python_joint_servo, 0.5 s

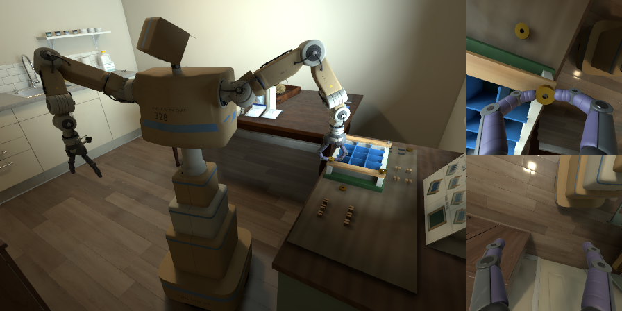R joints -39 136 19 129 -46 9 67, 295 -367 148, 0 0 -100, 0 100 0, 126, tips 0 -74 146, 0 74 147. L joints 31 129 -118 99 -8 23 167, -89 658 99, 0 0 -100, 13 -99 0, 23, tips 0 22 129, 0 -18 130. Torso joints 522. Base. Camera 970 546 713, -82 -28 -49, -29 96 -6
right.servo_j([-0.676, 2.376, 0.329, 2.254, -0.804, 0.160, 1.165])
right.gripper.move(0.126)
right.move_thumb(0.000, -0.074, 0.146)
right.move_index(0.000, 0.074, 0.147)
left.servo_j([0.544, 2.246, -2.058, 1.733, -0.142, 0.409, 2.915])
left.gripper.move(0.023)
left.move_thumb(0.000, 0.022, 0.129)
left.move_index(0.000, -0.018, 0.130)
torso.move(0.522)
base.move(0.000, 0.000, 0.000)

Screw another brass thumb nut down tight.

right.servo_j([-0.675, 2.374, 0.328, 2.255, -0.804, 0.159, 1.164])
left.servo_j([0.365, 2.189, -2.080, 1.740, 0.079, 0.405, 1.989])
left.gripper.move(0.008)
left.move_thumb(0.000, 0.010, 0.123)
left.move_index(0.000, 0.001, 0.119)
